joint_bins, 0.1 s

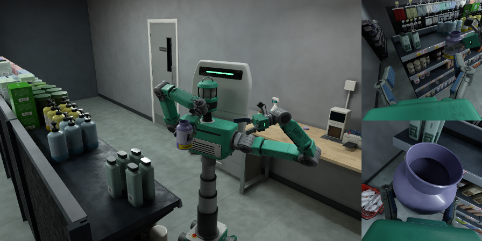R joints 150 -4 76 91 -90 -73 93, 470 112 552, 86 5 -50, 6 -100 0, 84. L joints 143 88 91 115 121 54 5, 397 389 645, 75 -65 -14, -64 -76 7, 116. Torso joints 418. Base. Camera 1505 861 1109, -76 -56 -34, -59 81 -1

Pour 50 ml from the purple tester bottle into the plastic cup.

127 127 128 126 128 128 127 162 127 128 128 127 129 128 127 255 128 129 131 130
